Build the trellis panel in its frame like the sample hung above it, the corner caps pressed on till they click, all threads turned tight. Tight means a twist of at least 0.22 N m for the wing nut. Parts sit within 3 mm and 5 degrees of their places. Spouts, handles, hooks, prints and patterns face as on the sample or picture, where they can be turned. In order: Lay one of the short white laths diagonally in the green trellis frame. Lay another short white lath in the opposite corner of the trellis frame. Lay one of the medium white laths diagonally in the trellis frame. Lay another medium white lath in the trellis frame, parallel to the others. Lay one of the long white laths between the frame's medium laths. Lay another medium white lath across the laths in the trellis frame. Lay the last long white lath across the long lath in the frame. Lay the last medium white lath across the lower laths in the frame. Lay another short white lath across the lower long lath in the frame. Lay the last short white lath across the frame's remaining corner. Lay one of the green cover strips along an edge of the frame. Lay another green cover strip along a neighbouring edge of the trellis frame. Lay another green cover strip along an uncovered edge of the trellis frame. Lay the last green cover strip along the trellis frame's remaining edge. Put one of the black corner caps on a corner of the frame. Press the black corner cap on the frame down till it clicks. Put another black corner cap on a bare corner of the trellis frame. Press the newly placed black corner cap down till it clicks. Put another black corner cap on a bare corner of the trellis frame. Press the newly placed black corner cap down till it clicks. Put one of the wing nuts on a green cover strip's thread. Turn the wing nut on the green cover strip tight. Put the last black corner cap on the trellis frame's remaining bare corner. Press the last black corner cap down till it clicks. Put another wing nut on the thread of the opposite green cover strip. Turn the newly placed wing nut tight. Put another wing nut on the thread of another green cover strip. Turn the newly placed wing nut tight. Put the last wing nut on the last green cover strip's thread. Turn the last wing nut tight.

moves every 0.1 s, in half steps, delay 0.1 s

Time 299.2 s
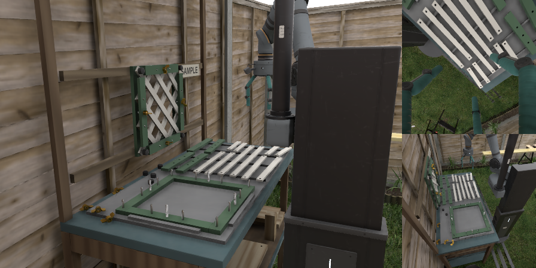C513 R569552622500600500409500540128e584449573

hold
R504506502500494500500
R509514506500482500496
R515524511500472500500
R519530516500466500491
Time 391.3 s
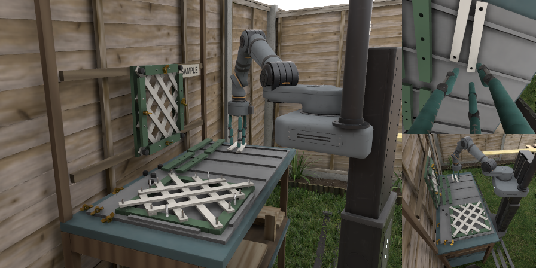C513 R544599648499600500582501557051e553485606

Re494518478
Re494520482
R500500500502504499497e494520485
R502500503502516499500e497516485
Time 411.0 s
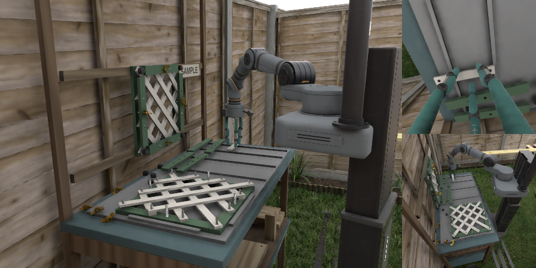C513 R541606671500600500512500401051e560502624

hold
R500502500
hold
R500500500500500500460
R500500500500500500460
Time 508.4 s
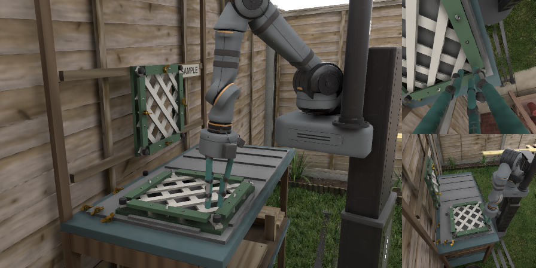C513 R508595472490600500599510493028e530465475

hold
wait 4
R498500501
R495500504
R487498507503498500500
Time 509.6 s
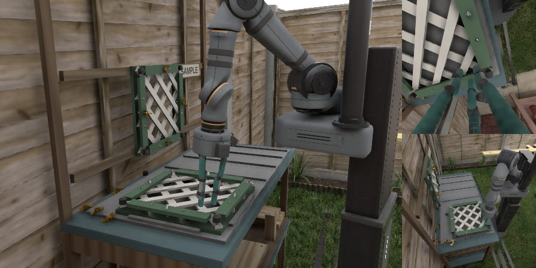C513 R503595475489599502599511496031e527465477

R450494534506494501500
R447492539506492501500e474502529
R447490546506492501500e477502534
R451490548507490500500e473500537
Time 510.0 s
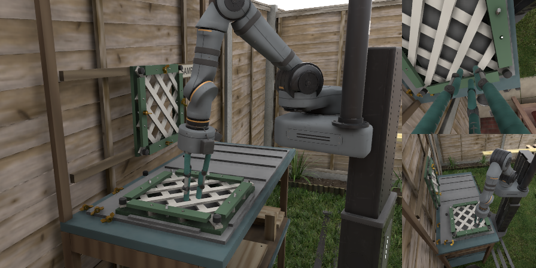C513 R492593483489599506599511501031e520464482

R450490551507490500500e469498542
R451490555506490498500
R460488557503490498500
R468488555502490496500e480498557
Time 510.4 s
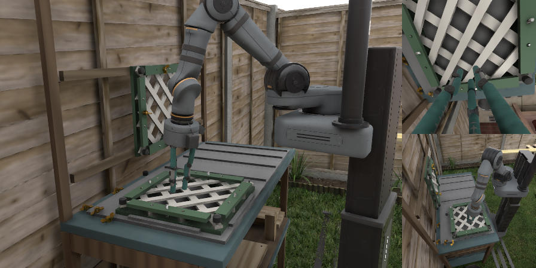C513 R481591495490599510599509509031e514464492

R473486554502488496500e483498562
R478488555501488494500e490498561
R486490549498488494500e495498561
R495488544496488495500e499498560
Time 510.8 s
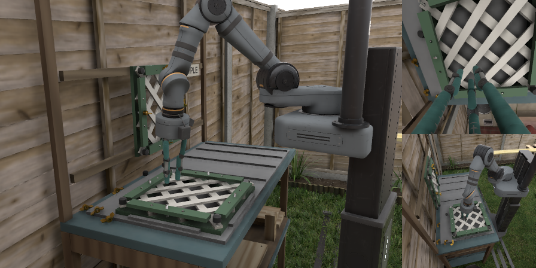C513 R476588507493599510598505518031e511464504

R501488539496490495500e506498555
R505490534495490494500e509500553
R508490529494490495500e511500549
R510490525494490495500e513498545
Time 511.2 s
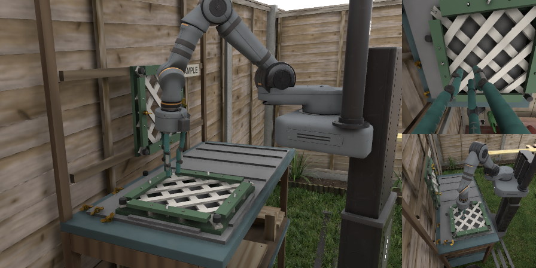C513 R476586515496600507596502526031e511464517

R513492518495490496500e517500540
R513492515495492496500e515500534
R513492511495494496500e513502528
R510494507495494496500
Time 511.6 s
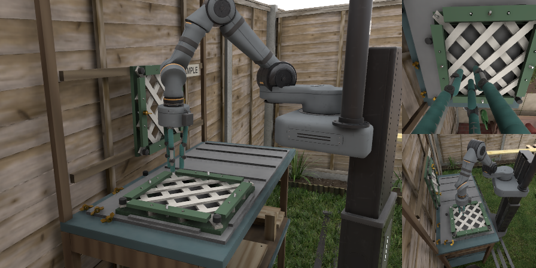C513 R479584519499600503595500533031e515463525

R508498504496494498500
R504498502
hold
R501500502499500498500
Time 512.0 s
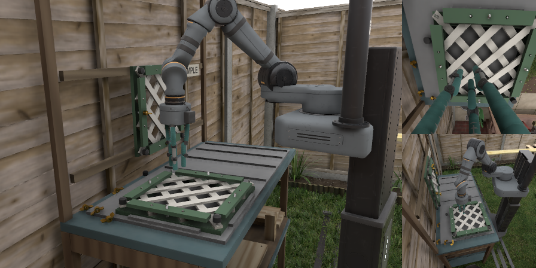C513 R481583520500600501593500536031e516463528

hold
hold
hold
B499502500
B498509500
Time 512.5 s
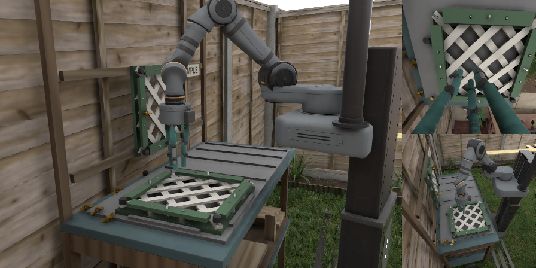C513 R481583520500600500593500536031e516463529

B496519499
B493529499
R498500494 B491538499
B490546499
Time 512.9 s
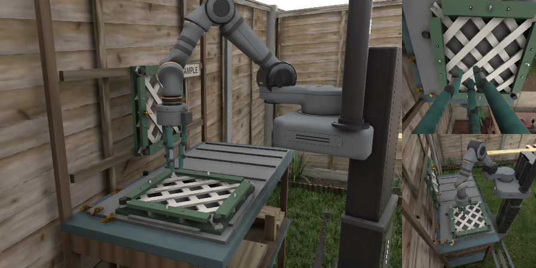C513 R478583514500600500593500536031e513463522

B489553499
B487558499
B485562499
B485564498
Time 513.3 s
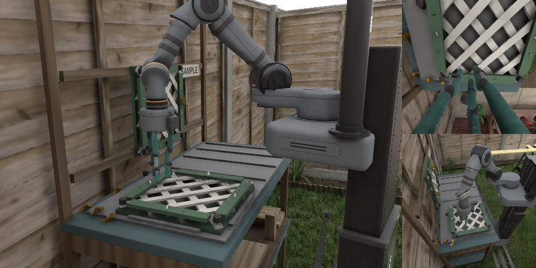C513 R468583493500600500594500535031e504463501

B486565498
B485565498
B485562499
B487558499
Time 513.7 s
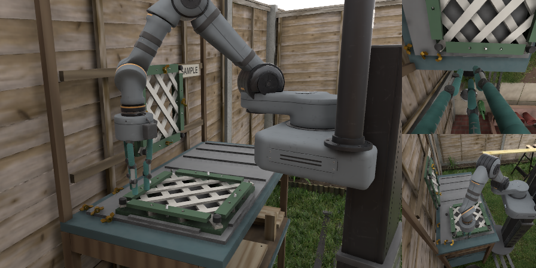C513 R456583466500600500594500535031e492463474

B488553499
B489547498
B491539499
B492531499
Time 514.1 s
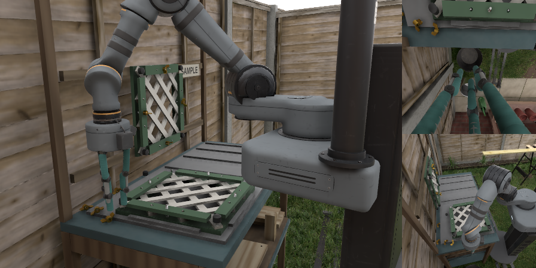C513 R445583442500600500594499534031e480463449

B494522499
B498512500
hold
hold
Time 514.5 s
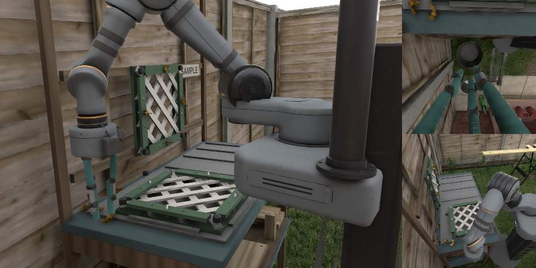C513 R442583434500600501594499534031e478463443

hold
hold
hold
hold
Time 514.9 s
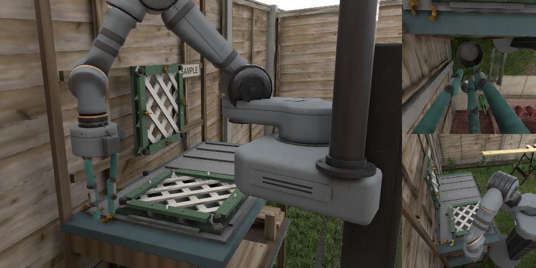C513 R442583435500600500594500534031e478463443

hold
hold
hold
hold
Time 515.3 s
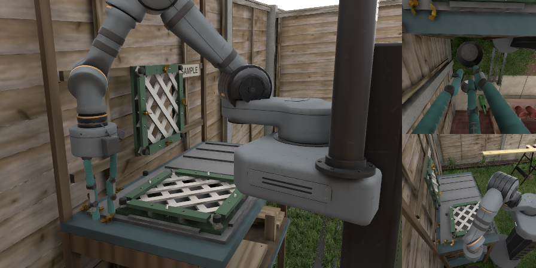C513 R442583435500600500594500534031e478463443

R502502513501498502500
R507502530502496503500
R512504558505492506500
R516506580507488510504
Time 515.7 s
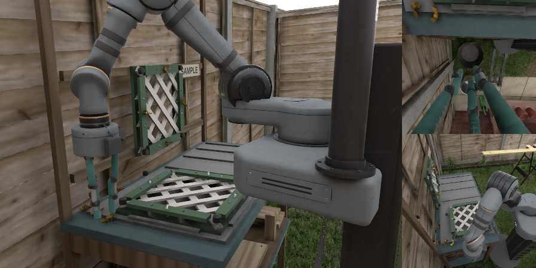C513 R443583438499600501593500536031e479463445

R521506596507490513500
R524508604507492513506
R525508606505496511500
R523508607503498510500
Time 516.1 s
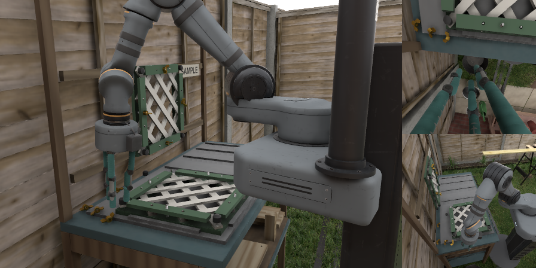C513 R447585458490599505590506543037e484461456

R522508605503502510500
R522506602501504512500
R517504581500504510500
R511502559500502507500
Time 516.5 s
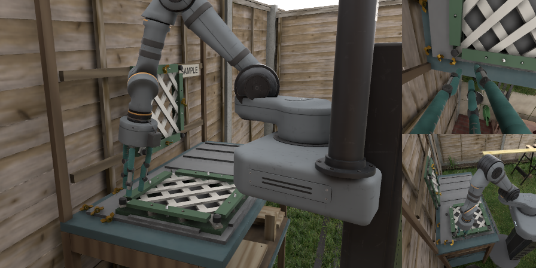C513 R452587481482598507590514542037e490461472

R506502550501502504500e504498532
R507502547499504506500e497496530
R508502556499504508500e508500541
R517502581498506511500e526508563
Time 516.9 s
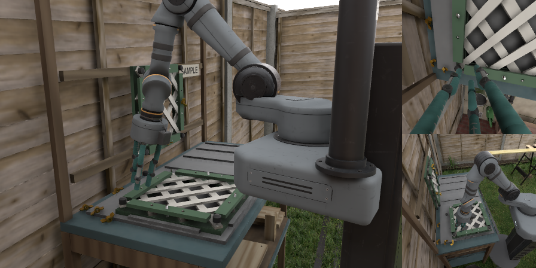C513 R455588492477597506589519541037e491461481

R522504605497508517500
R524508608497508520500
R522506608498508521500
R520504606498508521500
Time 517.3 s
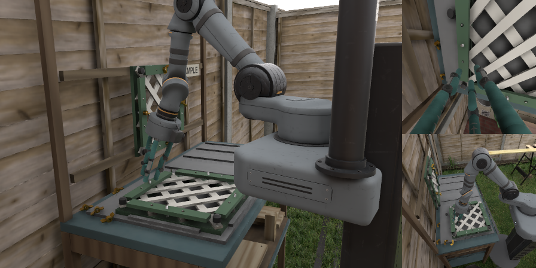C513 R460590516465593506588532535037e502465502

R520504606501506522500
R522506608502504523500
R522506608502502523500
R522506608505502524500
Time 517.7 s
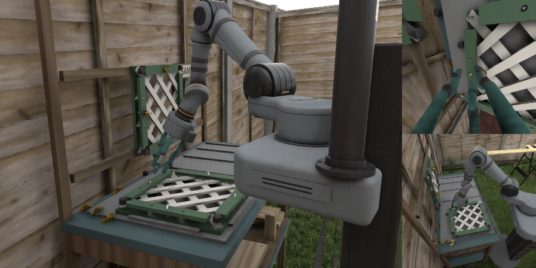C513 R463591536451587507584544532037e511471515

R521504601509498526500
R516502587516492525500
R513502572520488525500
R508502556524486522500
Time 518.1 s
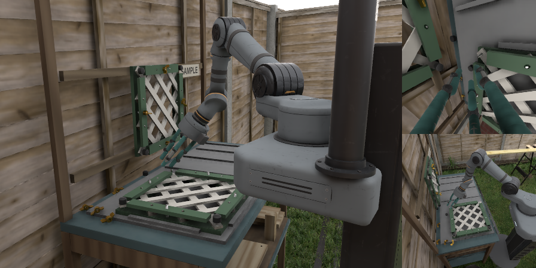C513 R468592558436576510574557537037e525481530

R506500545527484520500
R504500539531486519500
R504500536531486519500
R503502535530486518500
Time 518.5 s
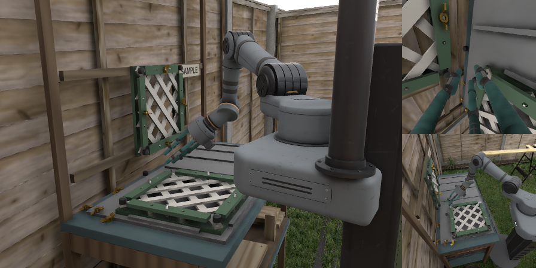C513 R470592568424563515559558556037e533491537

R498506538530488518500
R488512538530490518500
R477520534525492514500
R466526527516496508500
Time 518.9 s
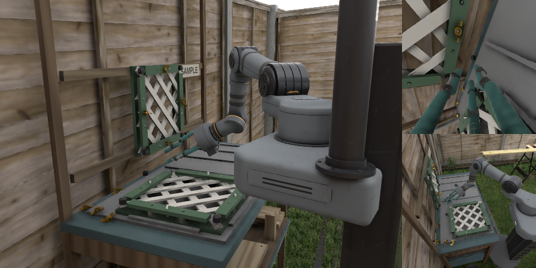C513 R469594576414548520545550574037e538503542

R457530519508498504500
R454532511
R461528508
R470518507
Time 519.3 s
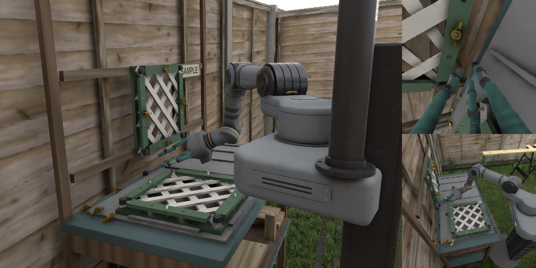C513 R461600581412542521541546579037e533515542

R481510504
R491506501
hold
R498500501
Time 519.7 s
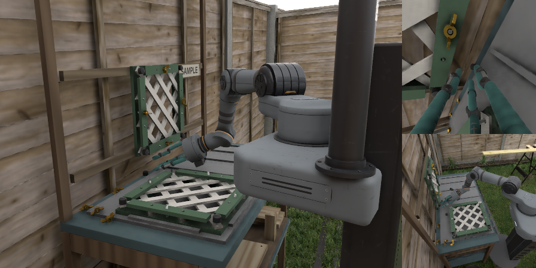C513 R456603582412543521541546579037e530519541

hold
hold
hold
R491504501
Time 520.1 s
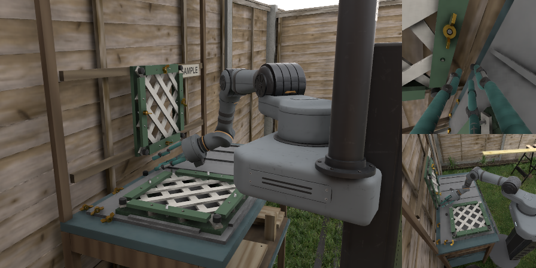C513 R456603582412543521541546579037e530519541

R482508506
R475512506
R473514507
R472514506
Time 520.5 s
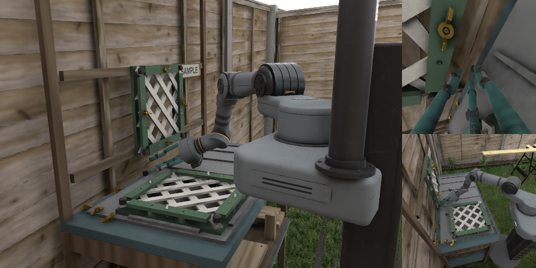C513 R452605583412543521541546579037e528522540

R473514507
R471514508
R472514506
R476512505
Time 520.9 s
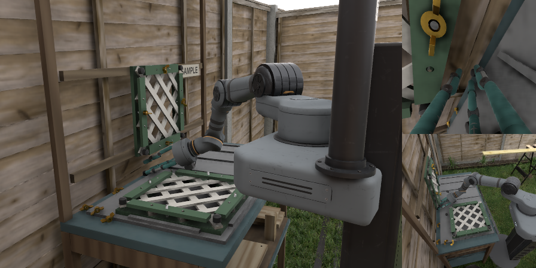C513 R446608585412543521541546579037e524528538

R482508506
R491504504
R498500501503500500500
hold
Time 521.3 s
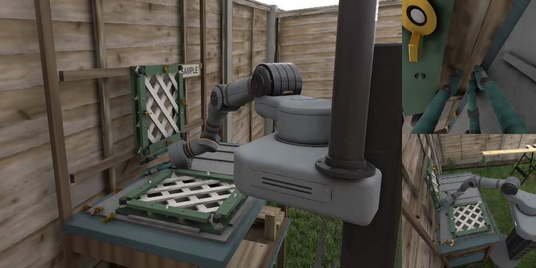C513 R442609586412543521541546579037e522532536

R500500500500500500485
hold
hold
hold
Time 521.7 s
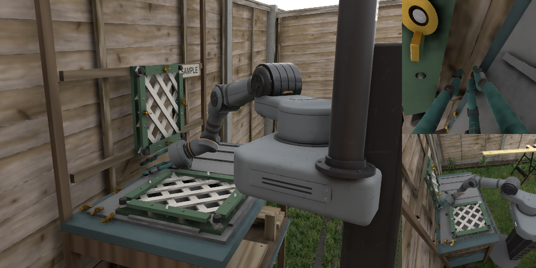C513 R442609586412542521541545579028e522532536

hold
hold
R500500500500500500493
R500500500500500500504
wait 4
R503492500501500509500
R509486499503500515500
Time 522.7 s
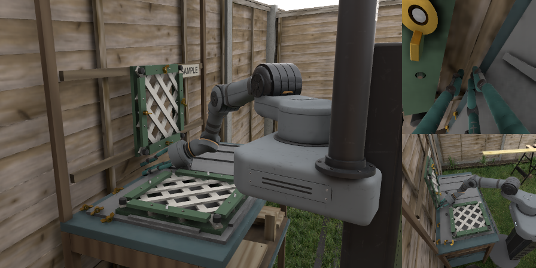C513 R442609586412542521541545579027e522532536

R528480494504500512500
R545476487
R561470483
R568468478
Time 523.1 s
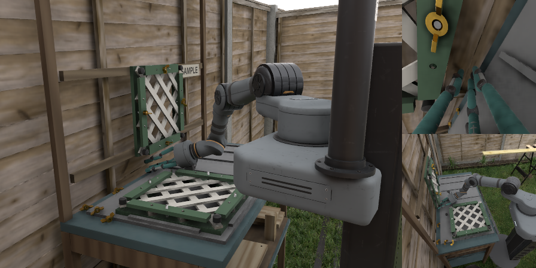C513 R450605584409535523538547580027e528526540

R571466475499494498500
R566466472498488494500
R553470467499480488500
R537476463499472486500
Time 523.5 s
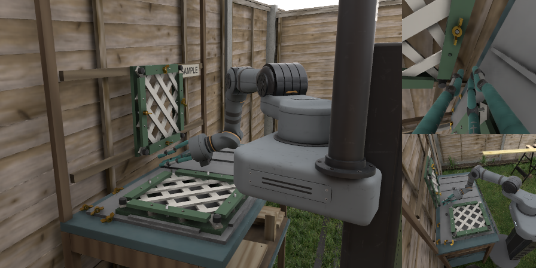C513 R463598579409537520537546581027e536516542

R525482462499468486500
R517484465499468486500
R509486469499466488500
R508488470499466491500
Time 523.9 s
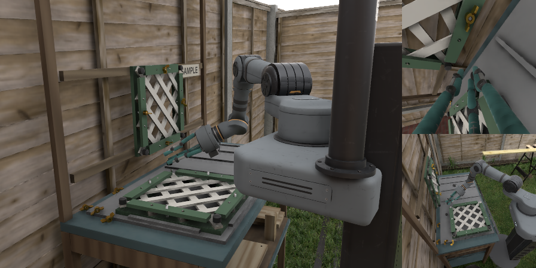C513 R469593571411547501523543587027e541508543

R506490471500468493500
R506490474499470496500
R504500482499480498500
R501508492
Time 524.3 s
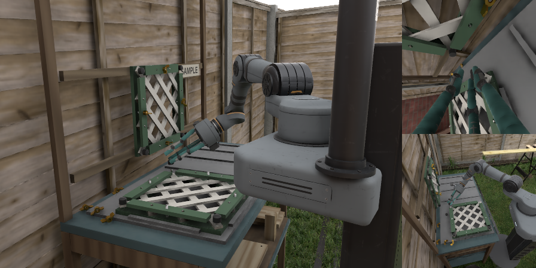C513 R471591565417551479503543590027e541508543

R500508497
hold
hold
hold
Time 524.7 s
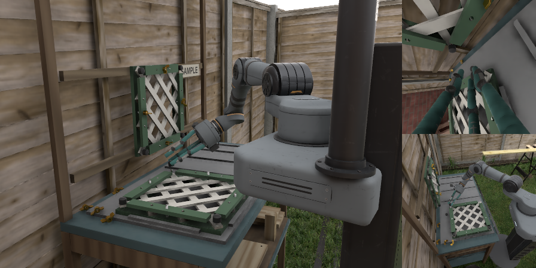C513 R471592564417551476501543590027e541510543

R498508501
R498514501
R500516500
R500516500
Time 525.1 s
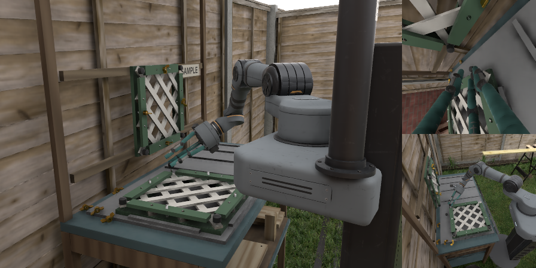C513 R471594564417551476500543590027e541512543

R500512500
R500510500
hold
hold
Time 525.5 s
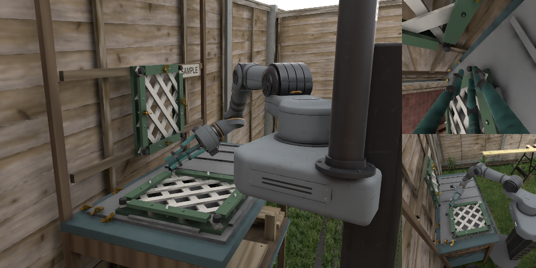C513 R471597564417551476500543590027e541515543

hold
R500500500499500498510
R500500500500500500508
hold
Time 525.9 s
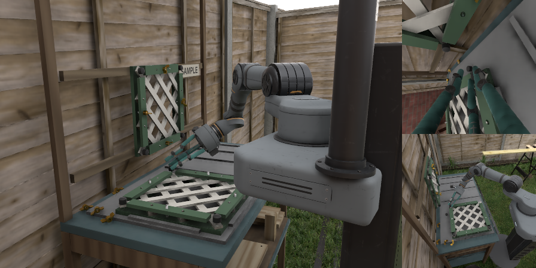C513 R471597564418551476501543590034e541515543

hold
hold
hold
R504488502499500498500
R508478504498502497500
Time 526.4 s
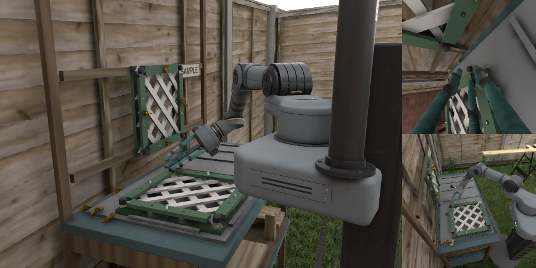C513 R471596564418551476501543590035e541515543

R508478501491512494500
R506486501481520491494
R503494500477524489500
R501498502476526488488
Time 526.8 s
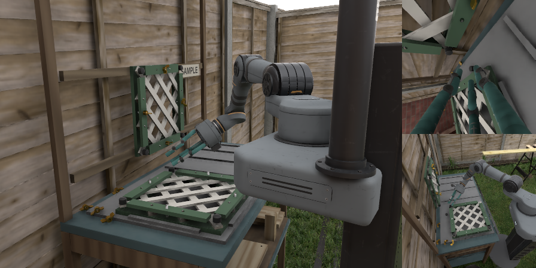C513 R473592564418553480513551585032e542508543

R500500500476528488500
R500502500477528489492
R500502500479528491500
R500500500477528489493
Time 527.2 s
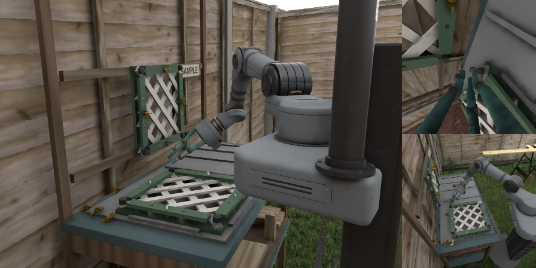C513 R473593564419557488534563570016e541502542

R500500500477528489500
R500502500479528491497
R500502500480528490500
R500500500479528488500
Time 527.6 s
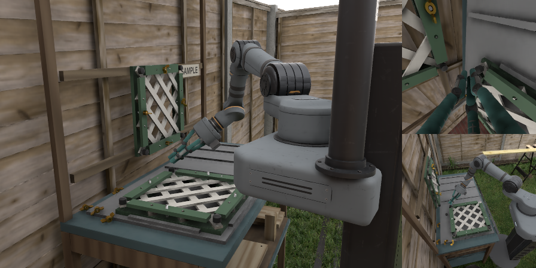C513 R473593564422562495552570549010e539496540

R500500500479528488500
R500502500480530490500
R502502499483530490500
R502502499483530490500
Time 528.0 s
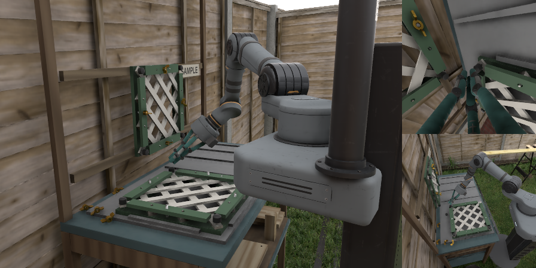C513 R473593565427568502567571524010e535491538

R500500500482532489500
R501502502482532489500
R500502500483530490500
R500502500484532492500
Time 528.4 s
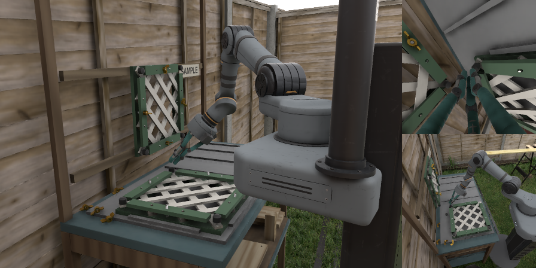C513 R473593565434575510575566497010e531485534

R502502499484532492500
R502500499486532491500
R501500502486534491500
R500502500485534493500
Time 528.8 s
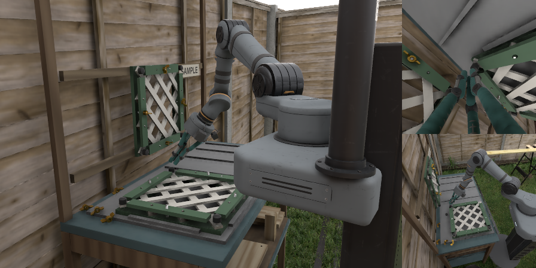C513 R473594565443581517574559467010e525480530

R502502499487534492500
R502500499488534494500
R502500499488534494500
R502502499488534494500
